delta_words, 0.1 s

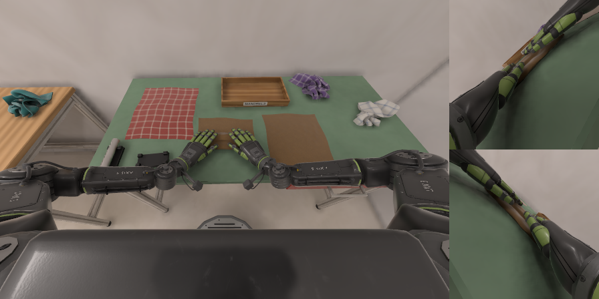R 70 569 334, -24 88 41, -44 -48 76, 30, tips 56 104 74, 27 144 97, 4 153 102, -18 144 98, -40 123 85. L -83 573 329, 23 88 41, -44 47 -77, 31, tips 55 -104 75, 27 -147 93, 4 -154 102, -18 -145 98, -40 -122 85. Base. Head 0 58. Camera 1388, 0 85 53, 100 0 0

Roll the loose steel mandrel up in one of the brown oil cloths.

R down 3 near 1 tipnear 1 open 1t500500500i502500498l501501500 L down 1 tipaway 0 close 3t500500500i499506506m500501501r500500500l500500500 B500500500 E500500
